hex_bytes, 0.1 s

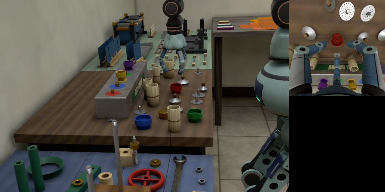R 100 448 1481, 0 100 0, -63 0 -78, 60, tips 0 -38 146, 33 19 146, -33 19 147. Base. Camera 1352, -2 35 94, 100 6 0

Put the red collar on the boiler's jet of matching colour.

801800827800800800939800800800800800800800800800800800800
